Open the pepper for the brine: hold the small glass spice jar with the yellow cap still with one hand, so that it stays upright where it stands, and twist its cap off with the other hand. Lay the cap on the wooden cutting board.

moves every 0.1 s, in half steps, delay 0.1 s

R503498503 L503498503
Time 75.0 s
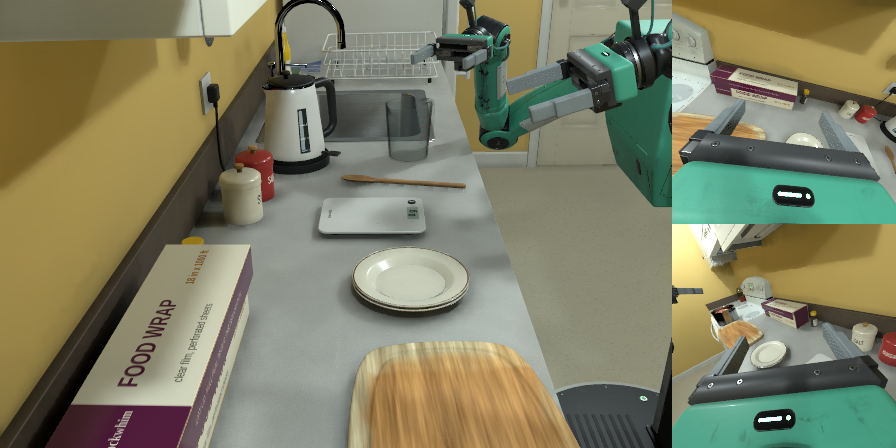C526 R550580597438506422422504563110e606648694 L557566470404530501500498600110e638618415

Re505482521
Re511450555
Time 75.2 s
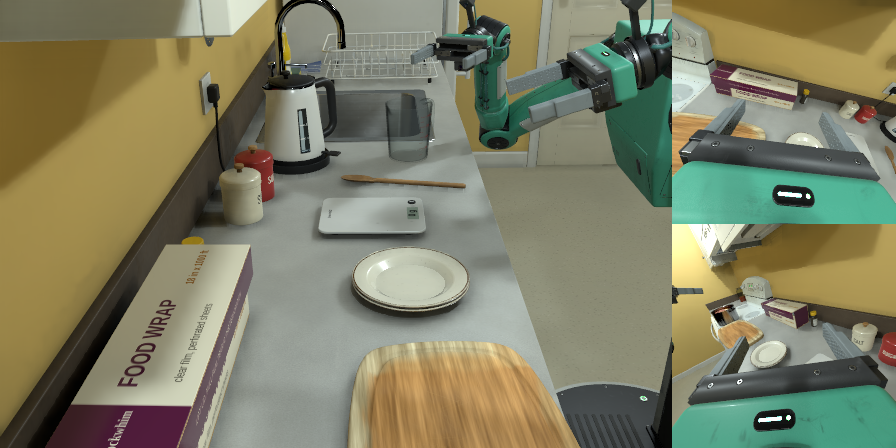C526 R550580596438506422422504562110e607647696 L557566470405530501500498600110e638618415

Re517428572
R502498504e517422569
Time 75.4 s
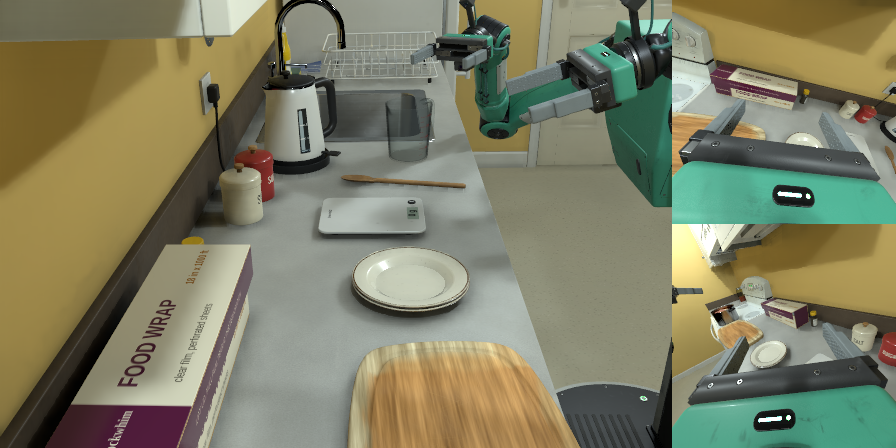C526 R550580596438506422422504563110e608639703 L557566470404530501500498600110e638618415

Re519422562
Re518424553
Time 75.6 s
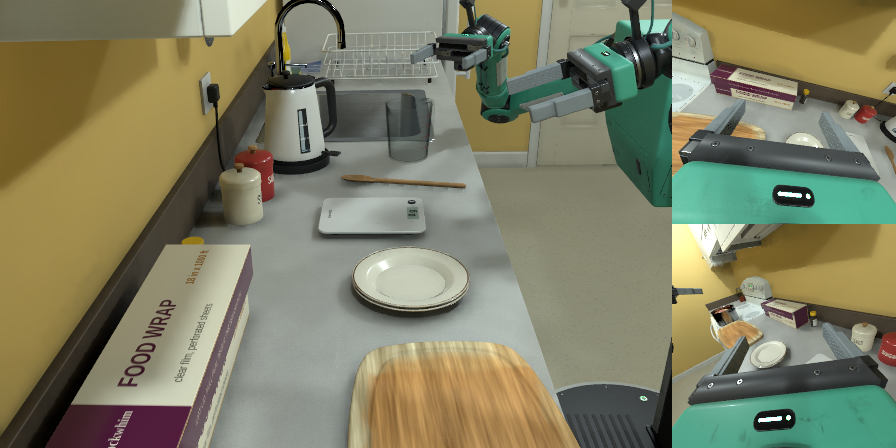C526 R550580596438506422422504562110e610630710 L557566471405530501500498600110e638618415

R503498503e518426545 L503498500
R503498503500502500500e515428539
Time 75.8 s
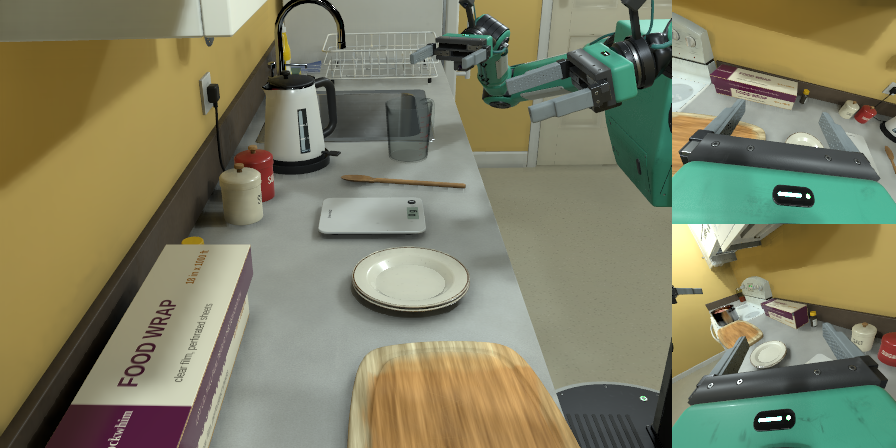C526 R550580596438506422422504562110e612622715 L557566470405530501500498600110e638618415

Re514430535
R503498503e513434527
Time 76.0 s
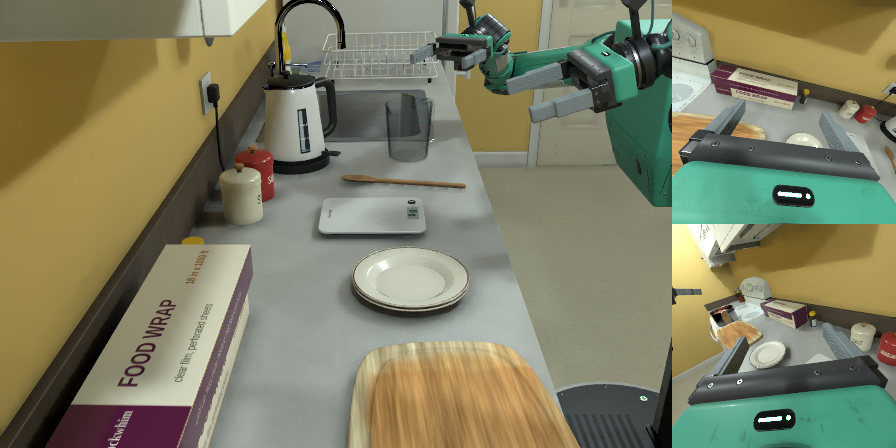C526 R550580596437506422422504563110e613618717 L557566470404530501500498600110e638618415

Re515438525
Re513440521
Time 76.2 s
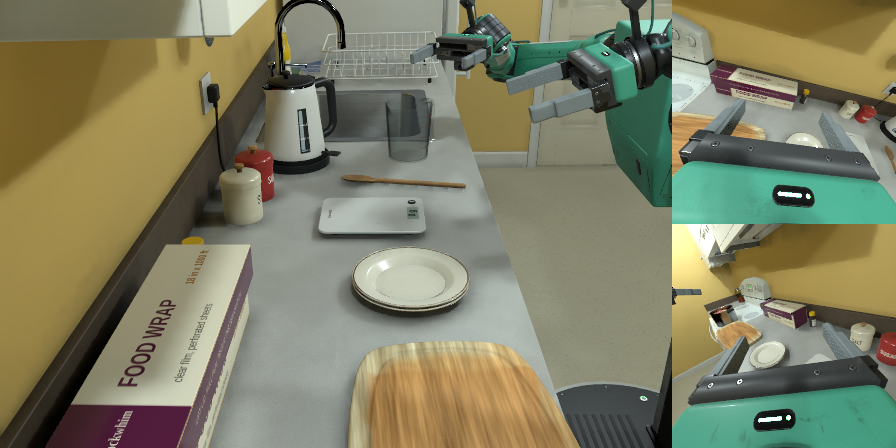C526 R550580597438506422422505563110e616608721 L557566470404530501500498600110e638618415

R501498501e510444515
Re509446511
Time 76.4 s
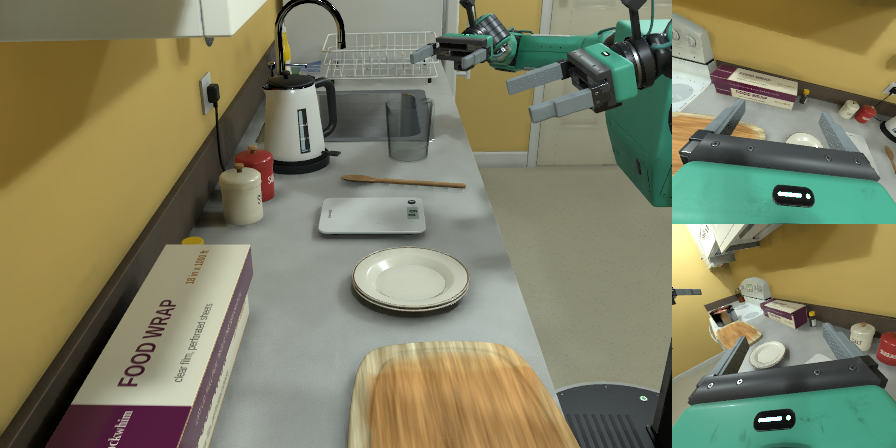C526 R550580596438506422422505563110e617601723 L557566470404530501500498600110e638618415

R503498503e510450510
R503498503499500501500e509470508
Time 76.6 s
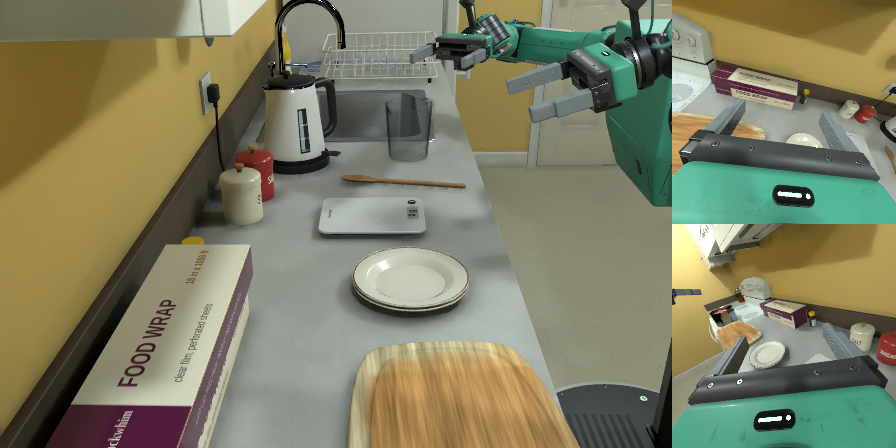C526 R550580597438506422422505563110e617598723 L557566470405530501500498600110e638618415

hold
hold
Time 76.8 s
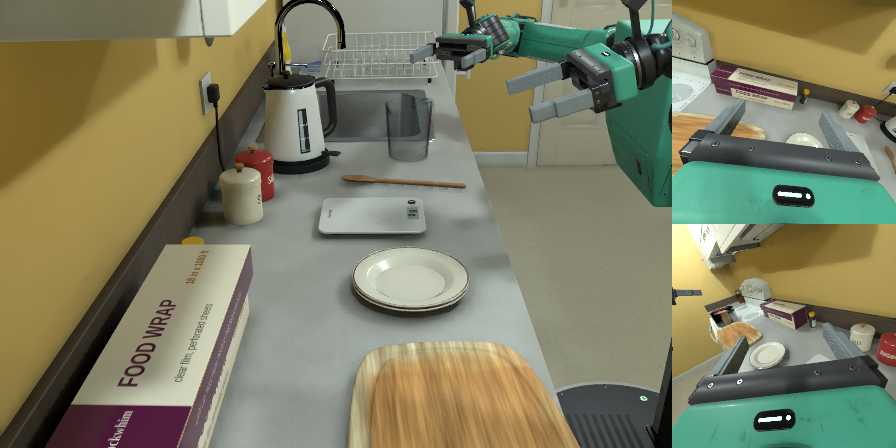C526 R550580597438506422422505563110e618595724 L557566470405530501500498600110e638618415

hold
R499502499504498498460 L499502504503502497460
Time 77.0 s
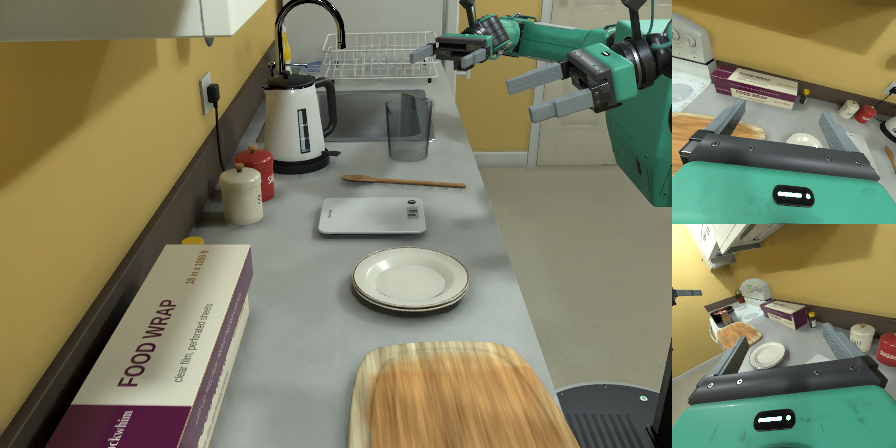C526 R550580597438506422422505563110e618595724 L557566470405530501500498600110e638618415

R493508496506498497460 L493508507507502496460
R484514491510496495466 L486518509513504493469
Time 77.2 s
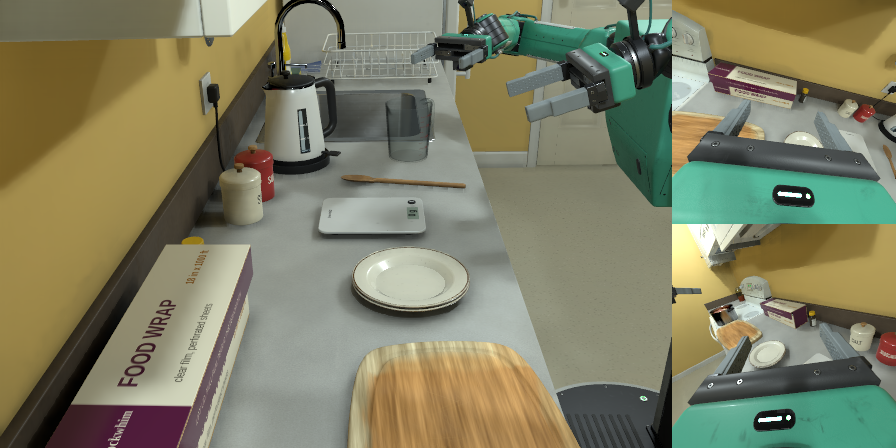C526 R550581596438508422422504562091e618594724 L556567471405531502501496600085e638618415

R476520485514494491500 L478526515519508488500
R470526482518494490500 L471532519524510484500
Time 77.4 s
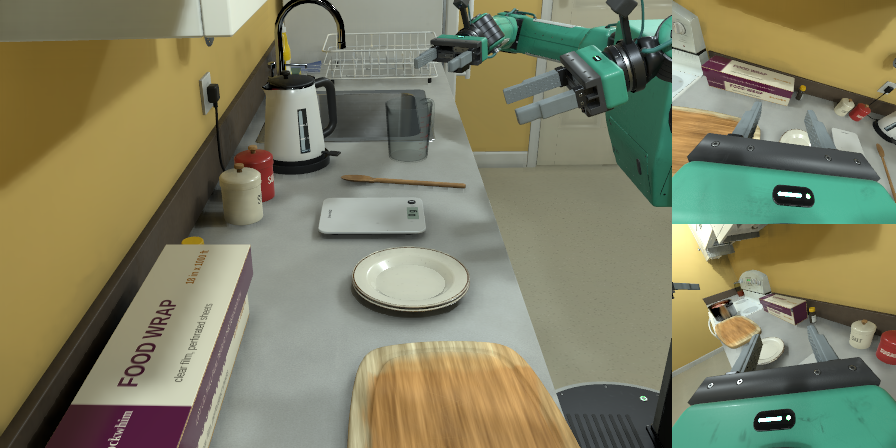C526 R546584595441514421420504560068e615590723 L553570473407535507503488599064e638618415

R466530481519492488500 L467538521526510481500
R464532480521490487500e462446470 L464540524529510481500
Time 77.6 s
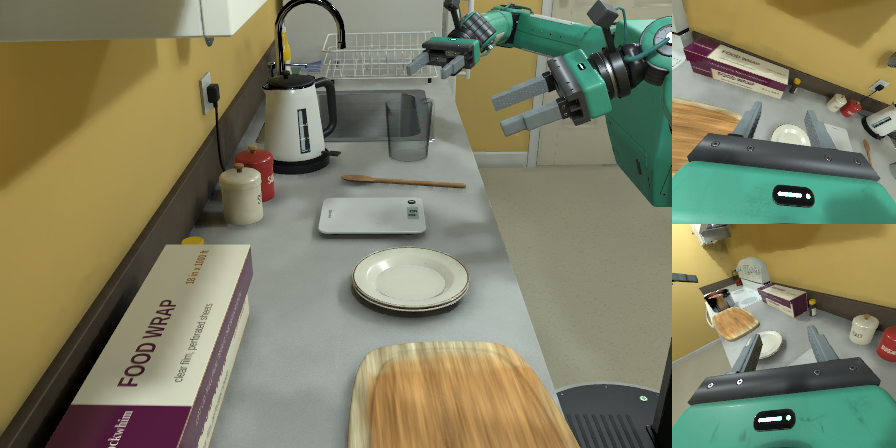C526 R542587592444523420419503558068e611585720 L549575475410541514505478597064e638618415

R463534478522492488500e460450467 L460542525529510481500
R460534478522492488500e457460464 L455544527529510481500
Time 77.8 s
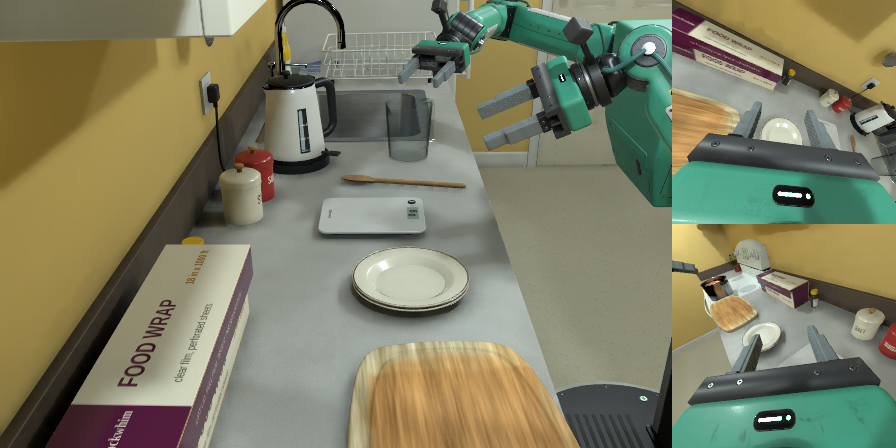C526 R539590591447530421417502556068e609582719 L546578477413545521507469595064e637618415

R460536478521490487500e452474457 L450546530529508481500
R458536477521490487500e451486456 L440550534528504479500e483464495
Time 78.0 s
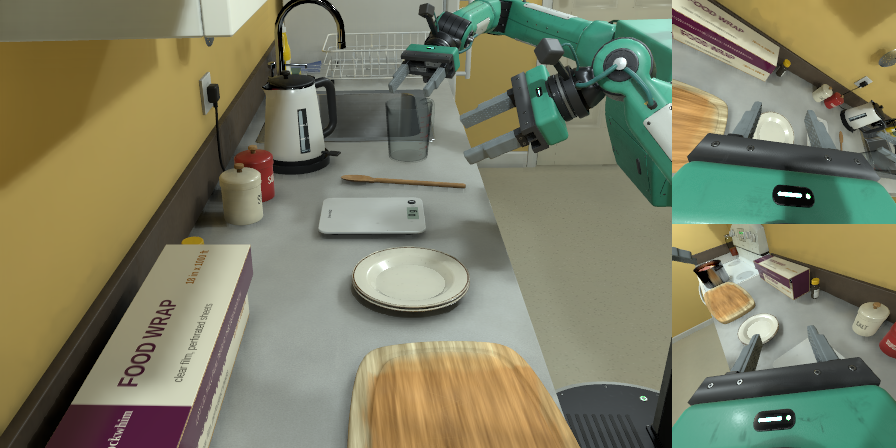C526 R533595587453541422415502552068e602576713 L539585481419550530506456589064e636616415

R456538477521490490500e448494453 L432552534522502480500e463476501
R454540476521490490500 L427552533517500483500e430516522
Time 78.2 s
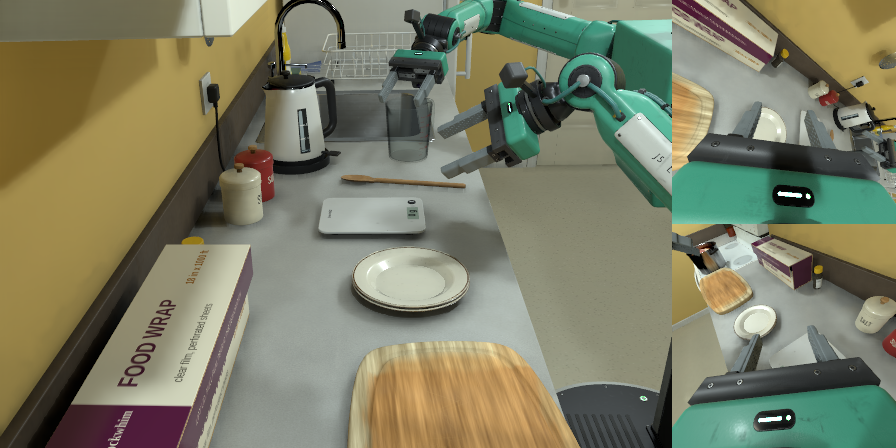C526 R529599585457547423413502550068e599575710 L533590484422553534504449586064e635613415

R453542472518490490500 L422552536511496486500e406548541
R451540470517490491500 L416550539501492490500e394550554
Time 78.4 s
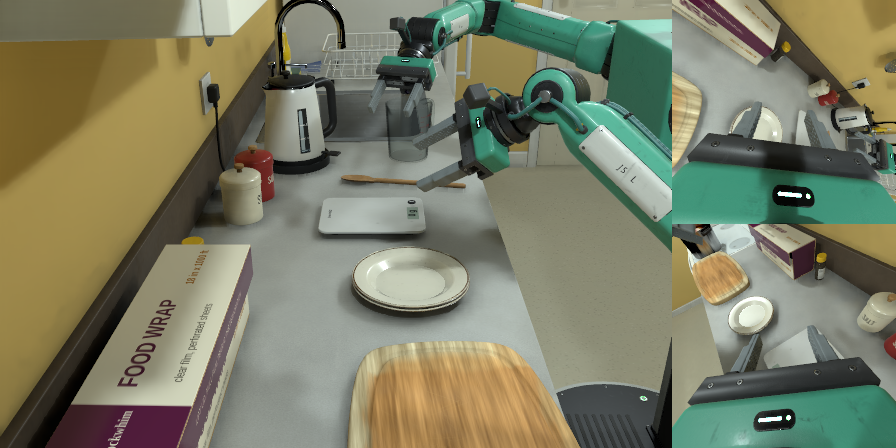C526 R522605581463556426411502546068e590576702 L522598488426557537498444583064e623617419

R450538472515490493500 L415546540491490492500e394544559
R453540472514490494500 L415544540484488493500
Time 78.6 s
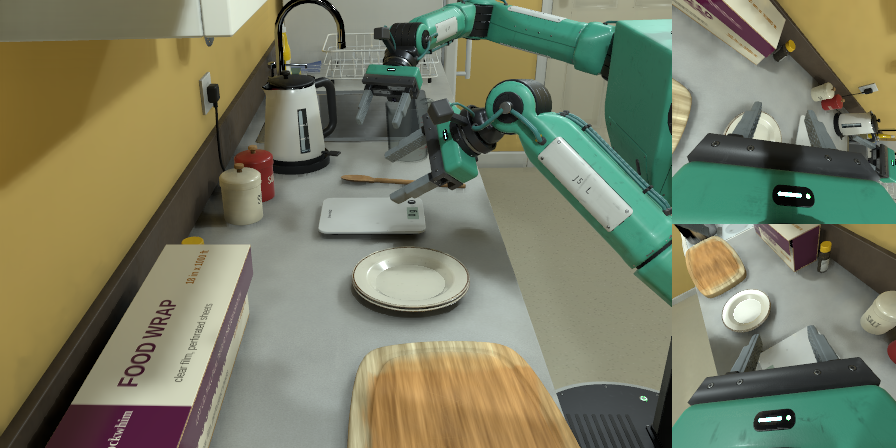C526 R516609578468562428409502542068e585577695 L512603493427560533493446584064e612622425

R451538470513492495500 L413540539480486498500
R452538469510492495500 L412538535476484499500
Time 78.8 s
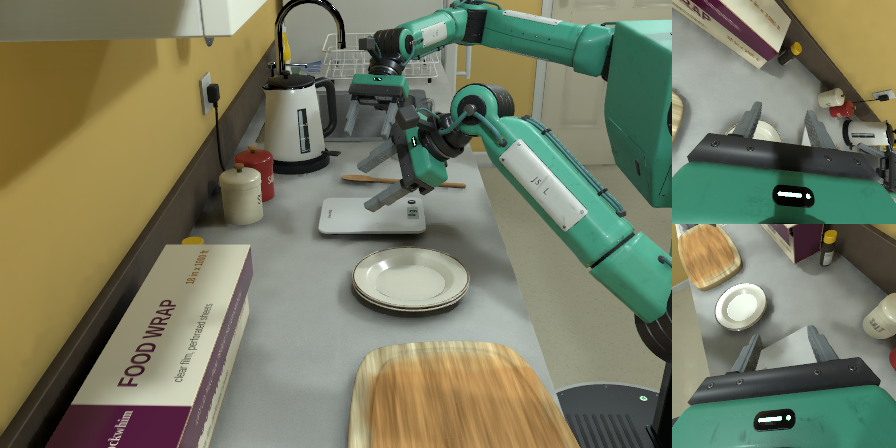C526 R510614574472566430408502539068e580579688 L502608497427564525488453587064e601624432

R451536467508492497500 L412538535472484498500
R450538466506494500500 L410536536472486498500
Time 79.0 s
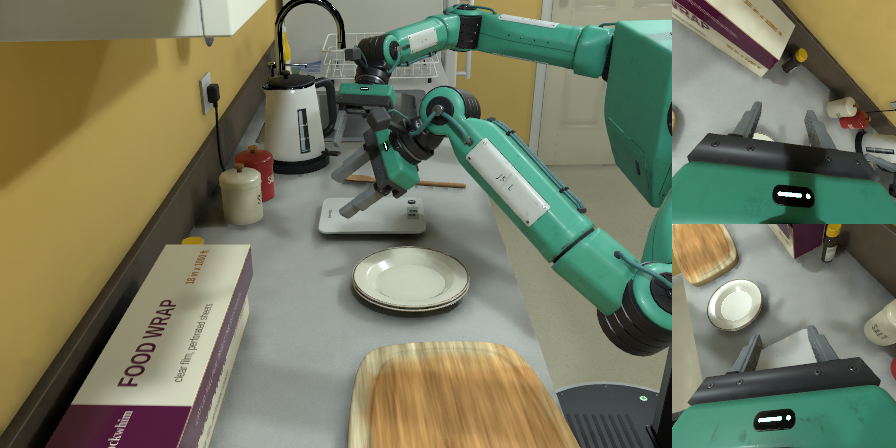C526 R504618570476569431407503536068e575582682 L492613501427567514483462591064e592625440

R450538466503494500500 L410536536470486499500
R452538466501494501500 L413536536470488499500
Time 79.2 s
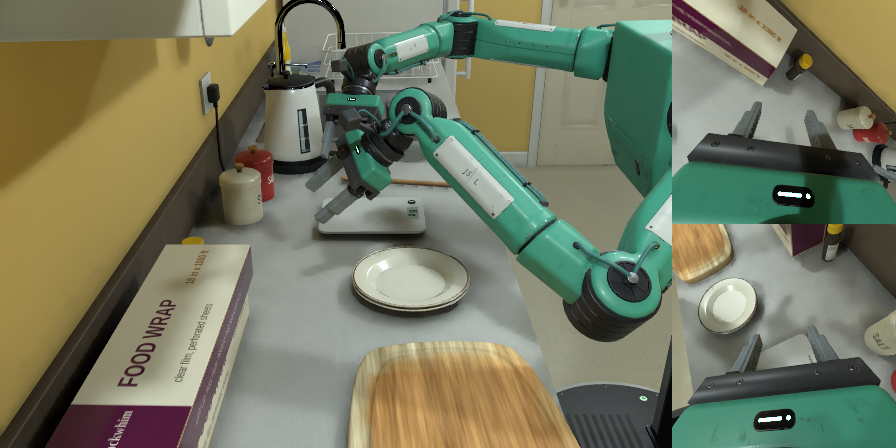C526 R498623566478570432406503533068e572585675 L482618505427568503478472593064e584624448

R452534466500494503500 L413536536473488496500
R452534463500496503500 L413538536476488496500
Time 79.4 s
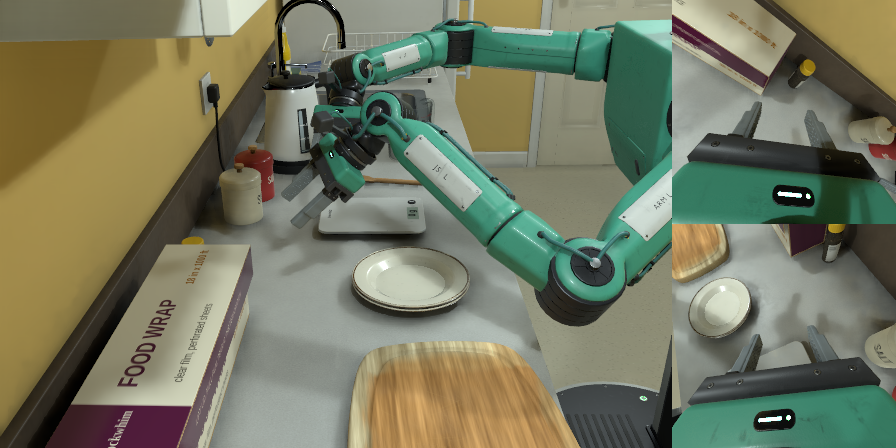C526 R492627562479570431405502531068e569589668 L472622509428569493474482595064e577623457

R452536463499496504500 L415538538479490496500
R455532466496496504500 L423536535482492496500
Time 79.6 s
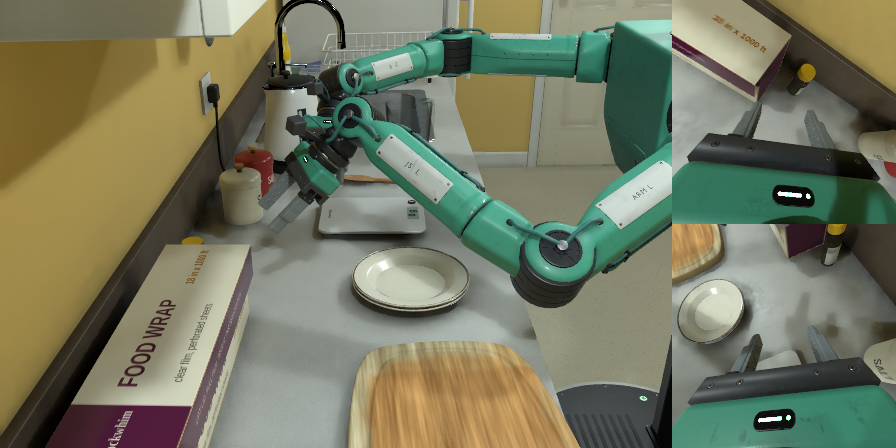C526 R486631558480569431404501529068e566593660 L463627513430569485470490595064e570621467

R460528470497496503500 L432532532484492496500
R470520477497498503500 L448524525489494497500
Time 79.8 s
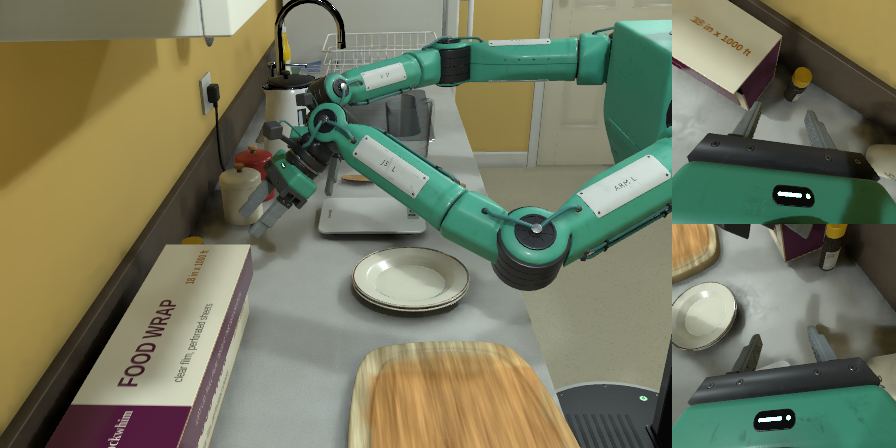C526 R481635555481568429404501527068e565596653 L455632516432570478467497594064e566619476

R481512482 L465514519493496499500
R491506492 L482506510
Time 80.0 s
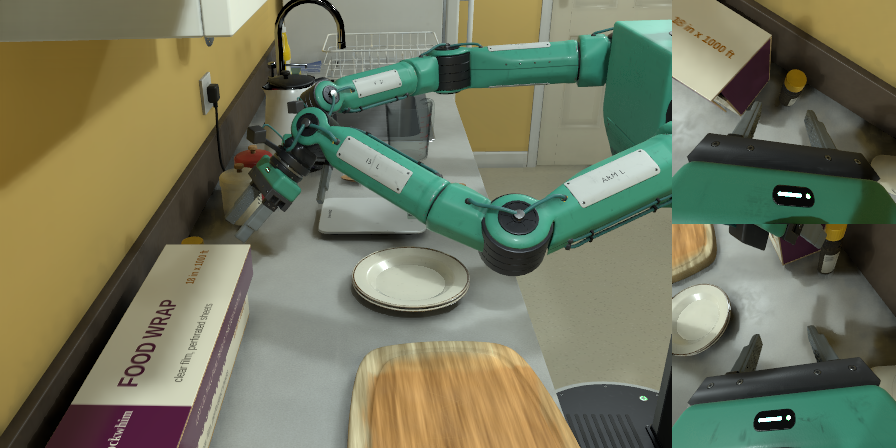C526 R479637553481567429404501527068e564598648 L450634518433570475465500594064e563618481

R498500496500500503500 L494500506
R501498501
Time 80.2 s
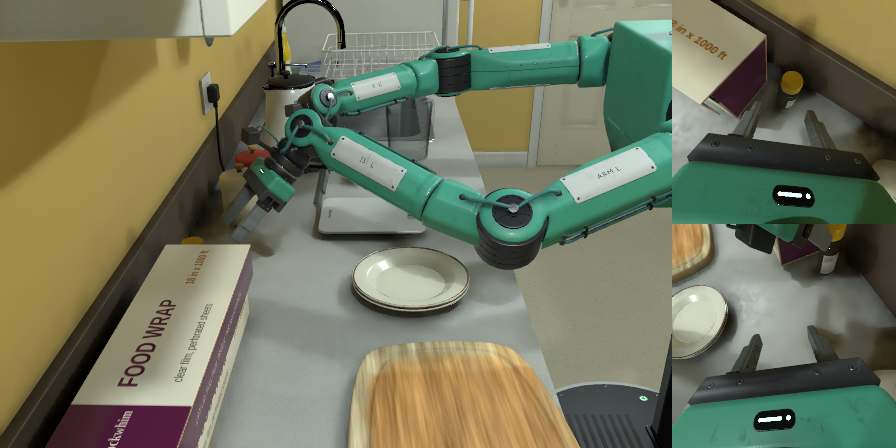C526 R478637552480567429404500527068e564598647 L449634519432569475465500594064e563617483

hold
hold
hold
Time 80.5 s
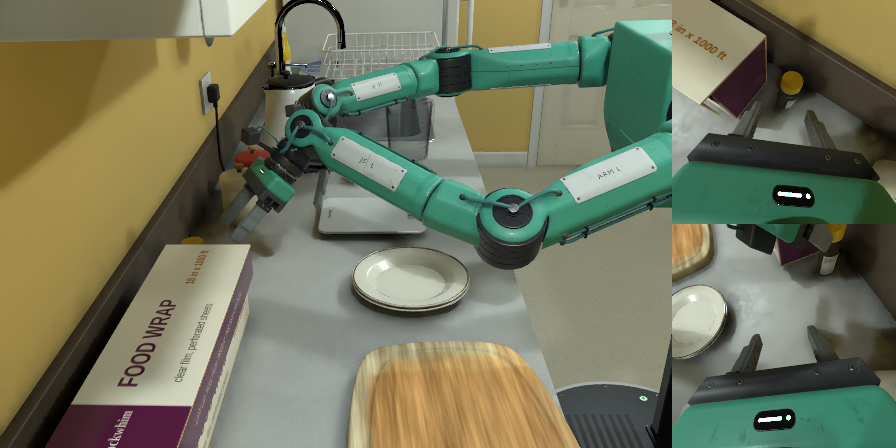C526 R478637552480567429404500527068e564598647 L449634519432569475465500594064e563618483

L503496503
R506496503 L504494504
R506494503
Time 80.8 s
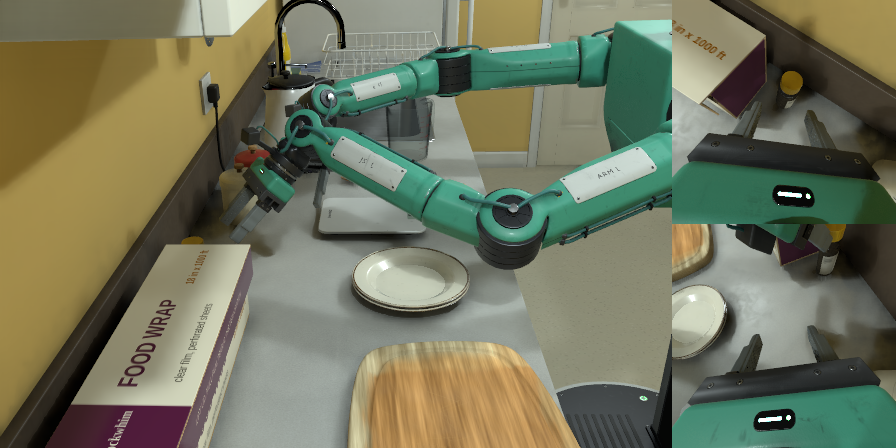C526 R478637552480567429404500527068e564598648 L449634519432569475465500594064e563618483

hold
hold
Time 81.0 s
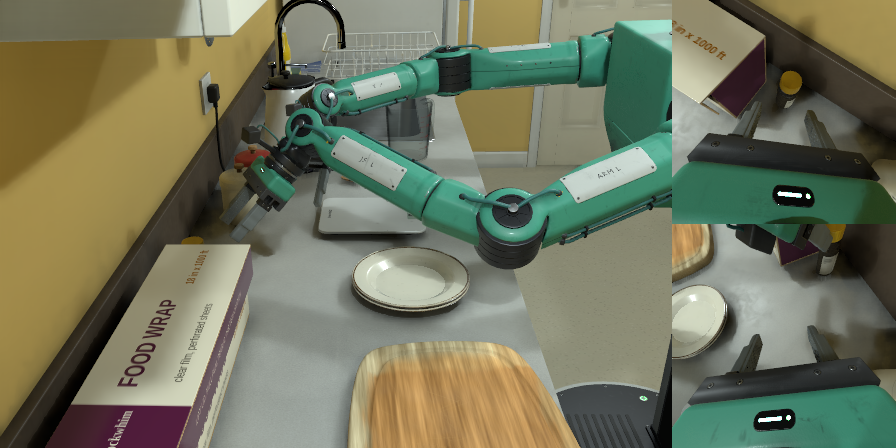C526 R478637552480567429404500527068e564598648 L449634519432569475465500594064e563617483

R504498501
hold
L493506499499500501500
L480520495497500503500
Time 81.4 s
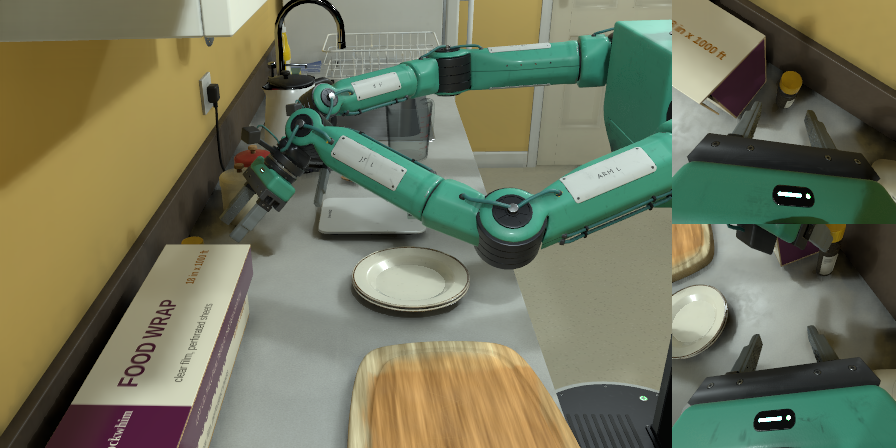C526 R478637552480567429404500527068e564598648 L449634519432569475465500594064e563618483

L463536493497500506500
L447548489497500509500
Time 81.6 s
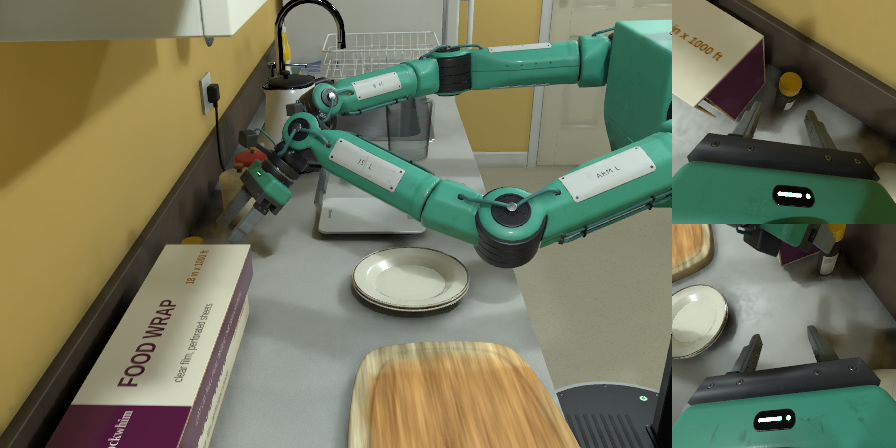C526 R478637552480567429404500527068e564598648 L446637518431568474465500594064e562618486

L446552487497500506500
L453544486497500506500
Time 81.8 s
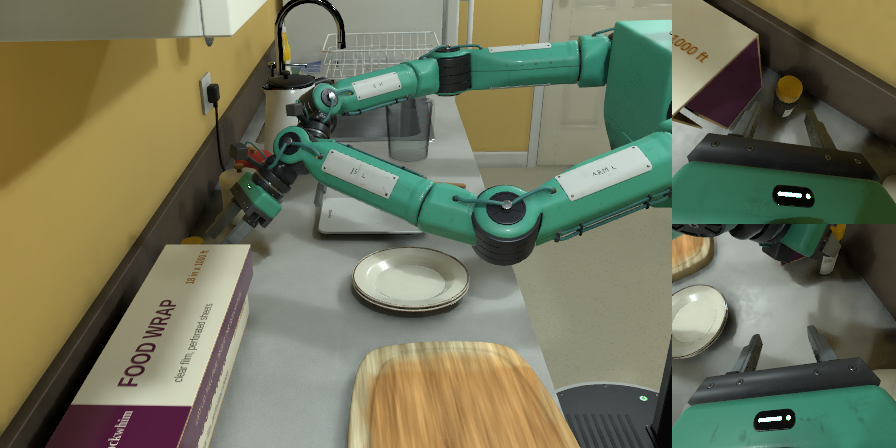C526 R478637552480567429404500527068e564598648 L439643517430566474465500594064e561618491

L464532488
L476524491
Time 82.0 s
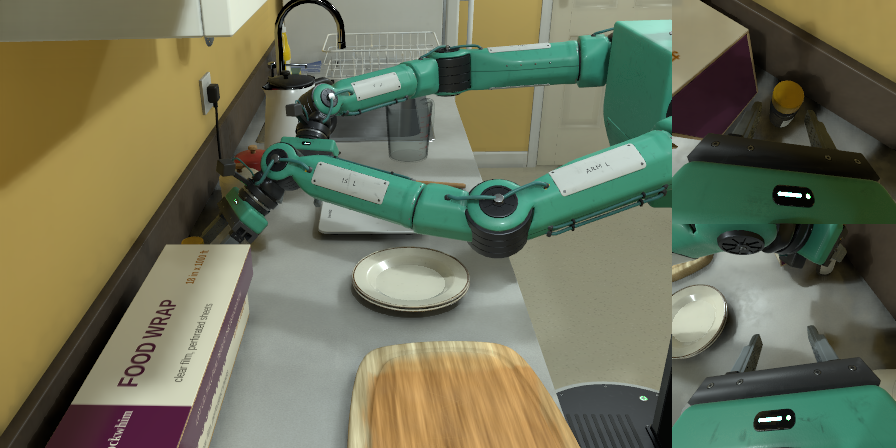C526 R478637552480567429404500527068e564598648 L435647516429565473465500594064e560618493

L487512493
L496504496500500500500
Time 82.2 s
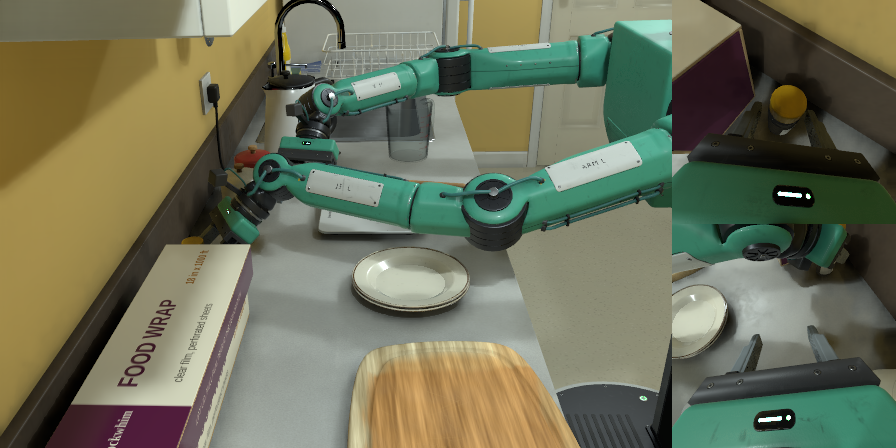C526 R478637552480567429404500527068e564598648 L432650515428565473465500594064e559617497

hold
hold
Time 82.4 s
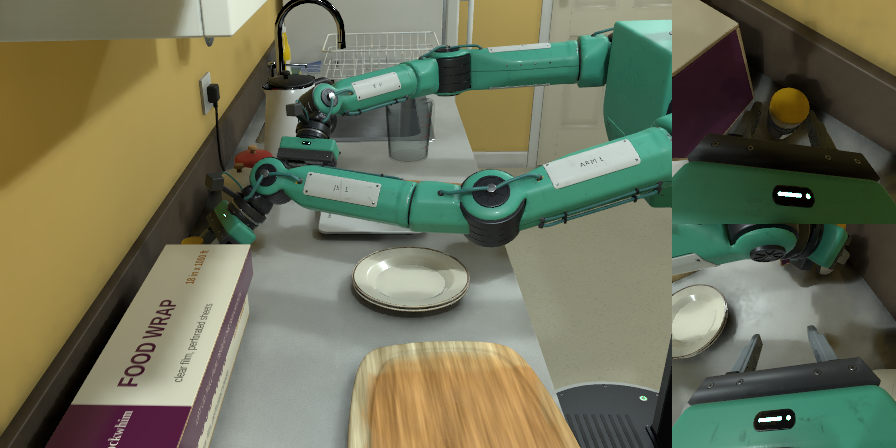C526 R478637552480567429404500527068e564598648 L431651514429565473465500594064e559616499

hold
hold
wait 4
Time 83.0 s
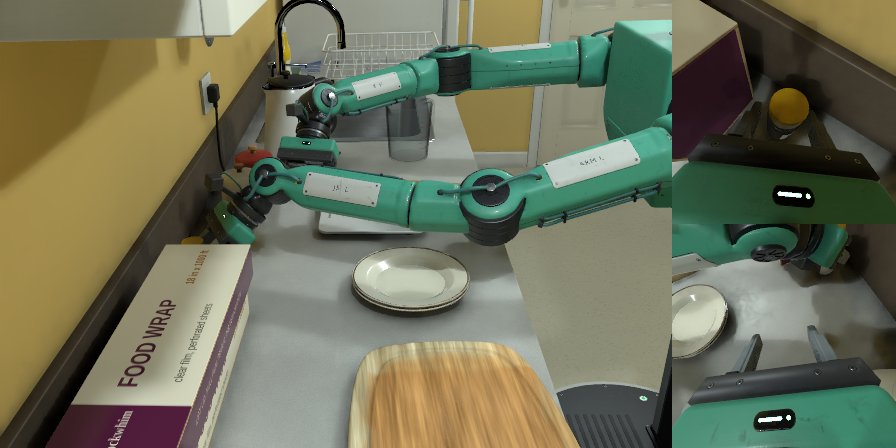C526 R478637552480567429404500527068e564598648 L431651514428565473465500594064e559616499

L506496500500500500460
L506496500500500500460
L504498501500500500460
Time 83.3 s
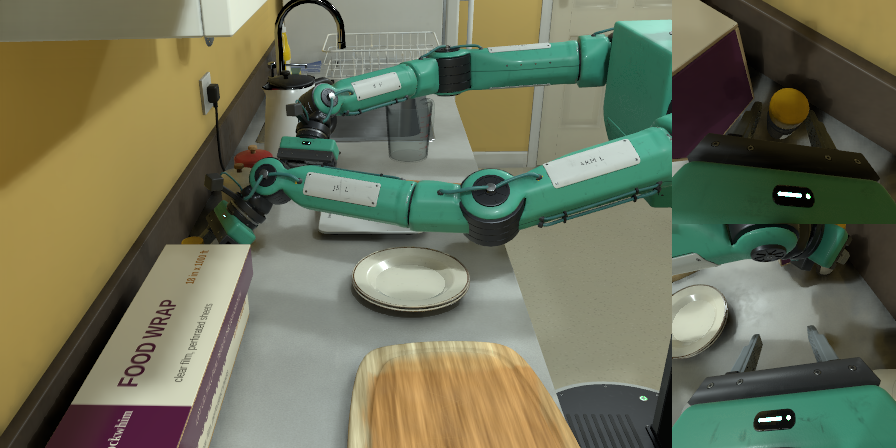C526 R478637552480567429404500527068e564598648 L431651514429565473465500594056e559616498

L504498501500500500490
L506496503500500500490
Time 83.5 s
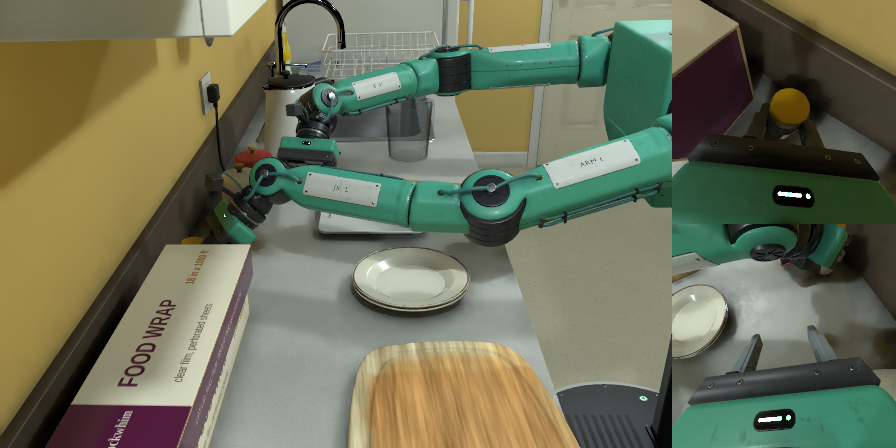C526 R478637552480567429404500527068e564598648 L431651514429565473465500594041e559616498

L510492504500500500490
L519486507500502500500
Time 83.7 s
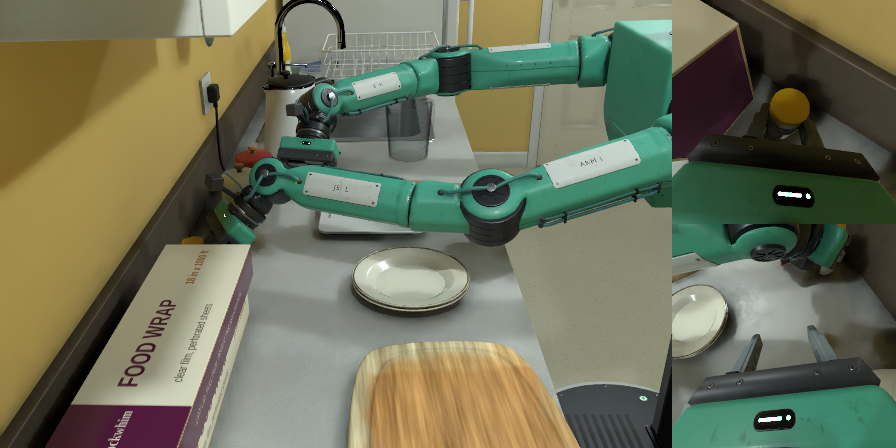C526 R478637552480567429404500527068e564598648 L431651514429565473465500594041e559616498

L534480510499508501500
L550480517499514501500
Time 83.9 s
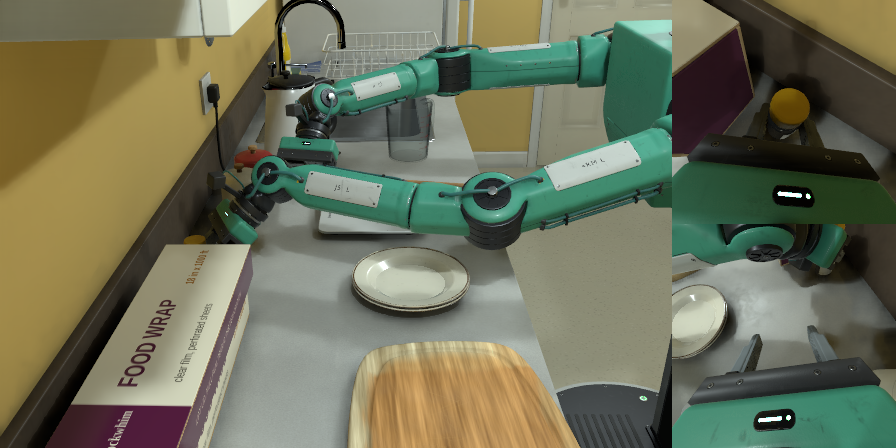C526 R478637552480567429404500527068e564598648 L433650515428565474466500594041e561619493

L564486522500520500500
L573490528500524500500
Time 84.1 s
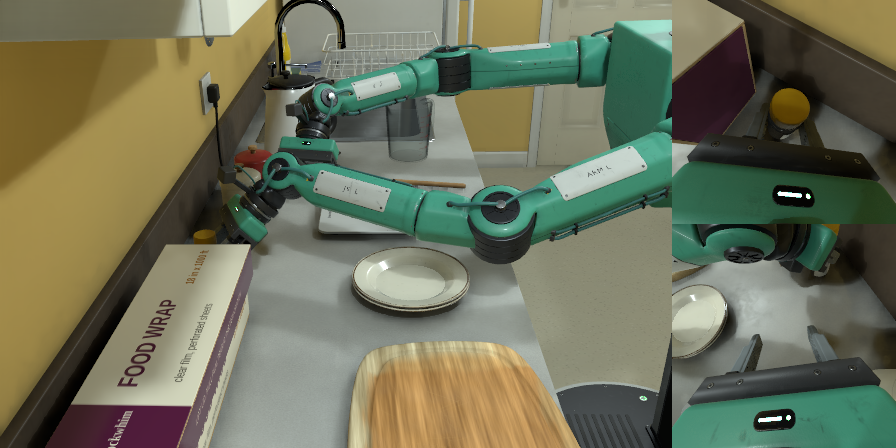C526 R478637552480567429404500527068e564598648 L439648517426564478472501596041e564623484

L574496529500528500500
L572498529500532500500
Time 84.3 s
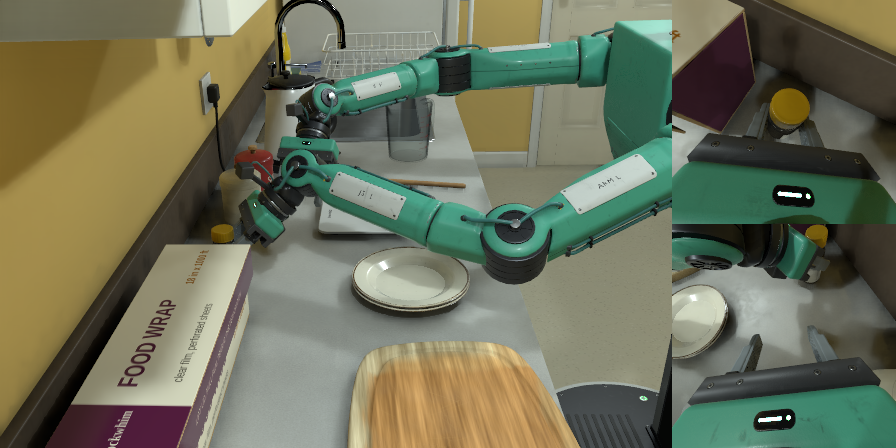C526 R478637552480567429404500527068e564598648 L447648520425564486482501598041e568626476

L569498529500534500500
L563502527500534500500
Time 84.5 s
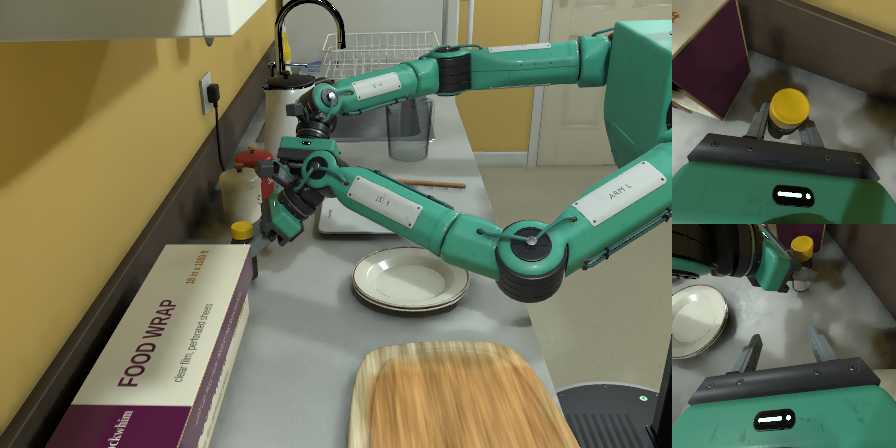C526 R478637552480567429404500527068e564598648 L455648523424564495494501600041e572629469

L553506523501528499500
L539508517501520499500
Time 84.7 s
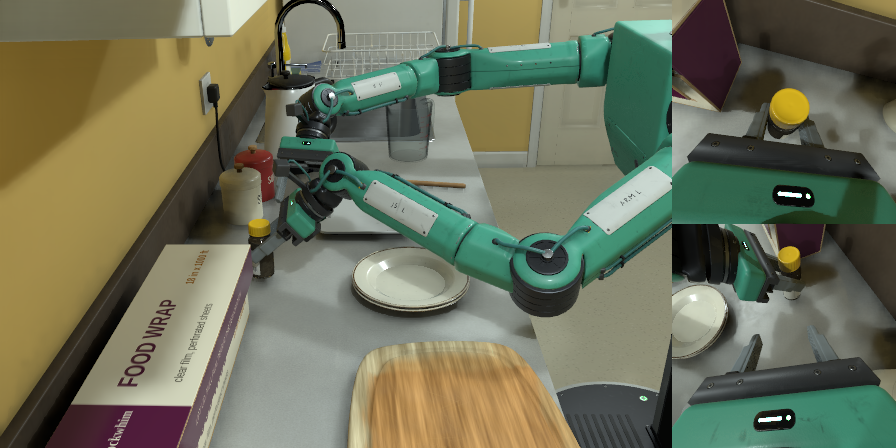C526 R478637552480567429404500527068e564598648 L460649525423564502503501600041e574629466

L523510511500512500500
L513508507
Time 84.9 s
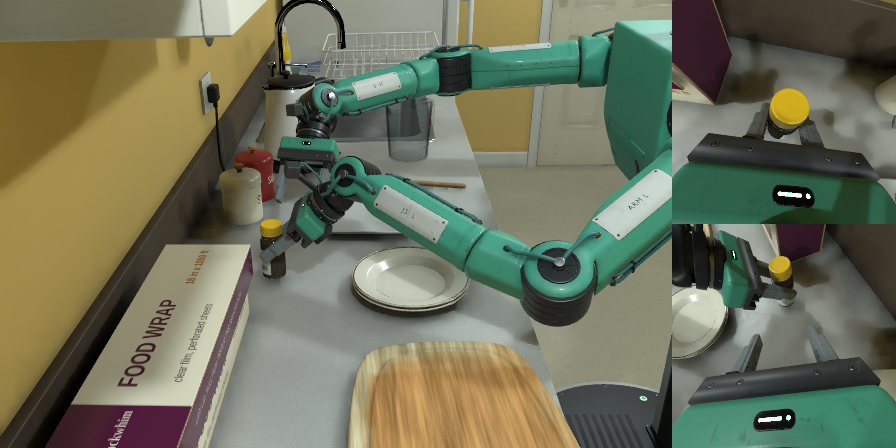C526 R478637552480567429404500527068e564598648 L465650527424565509512500599041e577631462

L506504506
hold
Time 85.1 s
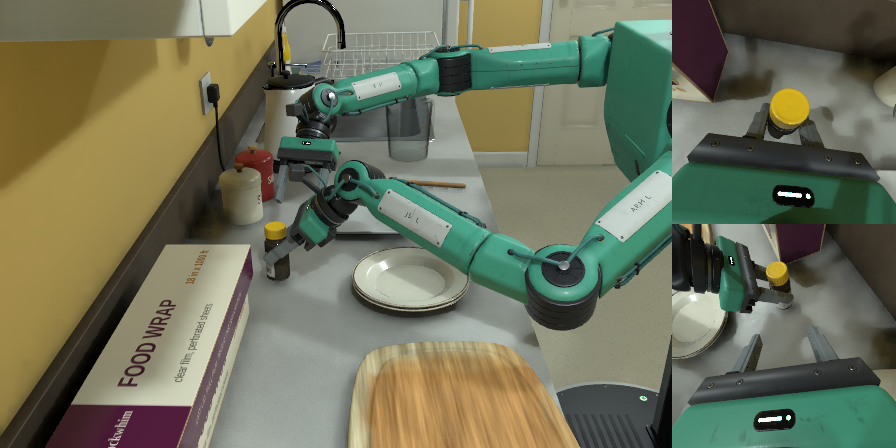C526 R478637552480567429404500527068e564598648 L466651527424565510513500599041e577631462

hold
hold
